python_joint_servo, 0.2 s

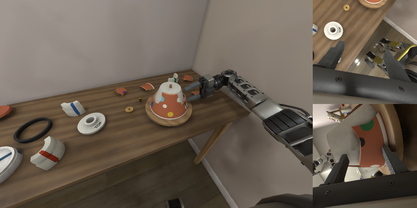R joints 48 43 -36 57 -54 95 -1, 502 -239 96, -7 95 -31, 2 -31 -95, 68. L joints 103 66 -32 122 -48 109 22, 255 221 405, 31 -44 -85, -82 -57 0, 79. Torso joints 416. Base. Head -10 44. Camera 121 -14 433, 71 -13 -69, -17 -98 0
right.servo_j([0.842, 0.748, -0.634, 0.986, -0.950, 1.658, -0.019])
right.gripper.move(0.068)
left.servo_j([1.799, 1.157, -0.561, 2.127, -0.846, 1.908, 0.385])
left.gripper.move(0.079)
torso.move(0.416)
base.move(0.000, 0.000, 0.000)
head.move(-0.175, 0.768)

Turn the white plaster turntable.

right.servo_j([0.833, 0.748, -0.633, 1.009, -0.948, 1.643, -0.008])
head.move(-0.175, 0.767)
